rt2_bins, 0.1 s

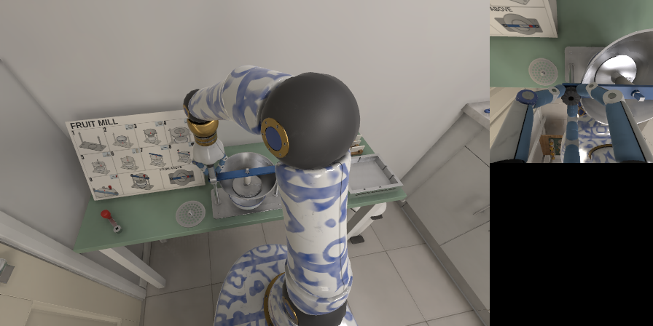R 441 158 1005, 0 0 -100, -50 -87 0, 23, tips 0 -19 146, 16 8 145, -17 12 146. Base. Head -11 50. Camera 16 136 1548, 63 -12 -77, -19 -98 0

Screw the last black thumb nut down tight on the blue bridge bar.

0 128 128 128 128 129 118 239 128 119 133 139 132 135 117 135 136 128 128 128 128 128
